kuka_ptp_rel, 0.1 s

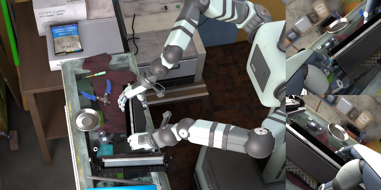R joints 121 4 57 80 50 1 3, 612 11 34, 4 24 -97, 99 -15 0, 65, tips 11 -2 105, 18 76 106, 4 77 106, -10 78 102. L joints 117 37 56 85 35 -11 -38, 620 154 22, -7 -32 -94, -98 19 1, 0, tips 14 -31 90, 16 -47 92, 6 -37 62, -8 -34 55. Torso joints 705. Camera 829 1008 1500, -15 -58 -80, -98 21 2

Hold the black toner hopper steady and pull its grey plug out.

R: PTP_REL {A1 0.05, A2 0.05, A3 0.02, A4 0.13, A5 0.03, A6 0.03, A7 0.05}
R: GRIP(50.2)
L: PTP_REL {A1 0.00, A2 0.07, A3 -0.03, A4 -0.01, A5 -0.03, A6 -0.04, A7 -0.07}
L: SET_thumb({thumb_x 0.0, thumb_y -1.3, thumb_z 0.1})
